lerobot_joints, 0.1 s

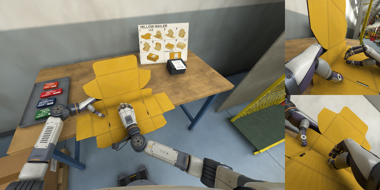R joints 18 13 -68 96 -75 -44 95, 506 110 23, 78 34 -53, 49 21 85, 6, tips 15 37 124, 21 58 126, 4 58 125, -12 59 122, -28 61 109. L joints 8 29 -2 87 103 -64 -34, 521 195 35, -5 -81 -58, -82 36 -44, 87, tips 19 3 125, 21 -99 125, 4 -98 125, -12 -99 122, -27 -96 106. Torso joints 671. Base. Head -2 49. Camera 126 -3 580, 66 -2 -75, -3 -100 0
{"right_j1.pos": 17.7, "right_j2.pos": 12.9, "right_j3.pos": -67.9, "right_j4.pos": 95.5, "right_j5.pos": -75.3, "right_j6.pos": -43.8, "right_j7.pos": 94.6, "right_grip.pos": 6, "right_thumb_x.pos": 15.3, "right_thumb_y.pos": 37.2, "right_thumb_z.pos": 124.1, "right_index_x.pos": 21.0, "right_index_y.pos": 58.0, "right_index_z.pos": 125.6, "right_middle_x.pos": 4.1, "right_middle_y.pos": 58.0, "right_middle_z.pos": 124.8, "right_ring_x.pos": -12.5, "right_ring_y.pos": 58.9, "right_ring_z.pos": 122.0, "right_little_x.pos": -27.6, "right_little_y.pos": 60.6, "right_little_z.pos": 109.2, "left_j1.pos": 8.4, "left_j2.pos": 29.0, "left_j3.pos": -1.6, "left_j4.pos": 87.3, "left_j5.pos": 103.5, "left_j6.pos": -64.0, "left_j7.pos": -33.6, "left_grip.pos": 90, "left_thumb_x.pos": 19.4, "left_thumb_y.pos": 3.2, "left_thumb_z.pos": 124.5, "left_index_x.pos": 21.1, "left_index_y.pos": -98.9, "left_index_z.pos": 125.3, "left_middle_x.pos": 4.1, "left_middle_y.pos": -98.3, "left_middle_z.pos": 125.4, "left_ring_x.pos": -12.4, "left_ring_y.pos": -98.7, "left_ring_z.pos": 121.7, "left_little_x.pos": -26.9, "left_little_y.pos": -95.9, "left_little_z.pos": 106.5, "t1.pos": 671.0, "forward.pos": 0.0, "left.pos": 0.0, "turn_left.pos": 0.0, "pan.pos": -1.9, "tilt.pos": 48.7}

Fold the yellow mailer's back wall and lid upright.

{"right_j1.pos": 17.5, "right_j2.pos": 13.2, "right_j3.pos": -67.5, "right_j4.pos": 97.0, "right_j5.pos": -72.8, "right_j6.pos": -43.7, "right_j7.pos": 91.9, "right_grip.pos": 37, "right_thumb_x.pos": 14.6, "right_thumb_y.pos": 7.1, "right_thumb_z.pos": 126.7, "right_index_x.pos": 21.0, "right_index_y.pos": 57.3, "right_index_z.pos": 125.8, "right_middle_x.pos": 4.1, "right_middle_y.pos": 58.1, "right_middle_z.pos": 124.6, "right_ring_x.pos": -12.5, "right_ring_y.pos": 58.8, "right_ring_z.pos": 122.0, "right_little_x.pos": -27.6, "right_little_y.pos": 60.4, "right_little_z.pos": 109.2, "left_j1.pos": 7.8, "left_j2.pos": 27.9, "left_j3.pos": -1.9, "left_j4.pos": 86.3, "left_j5.pos": 102.8, "left_j6.pos": -63.9, "left_j7.pos": -37.7, "left_grip.pos": 89, "left_thumb_x.pos": 14.6, "left_thumb_y.pos": 4.5, "left_thumb_z.pos": 124.1, "left_index_x.pos": 22.0, "left_index_y.pos": -94.4, "left_index_z.pos": 126.3, "left_middle_x.pos": 4.1, "left_middle_y.pos": -98.1, "left_middle_z.pos": 125.4, "left_ring_x.pos": -12.4, "left_ring_y.pos": -98.8, "left_ring_z.pos": 121.7, "left_little_x.pos": -27.6, "left_little_y.pos": -98.9, "left_little_z.pos": 104.8, "t1.pos": 670.0, "forward.pos": 0.1, "left.pos": 0.0, "turn_left.pos": 0.0, "pan.pos": -1.9, "tilt.pos": 48.6}
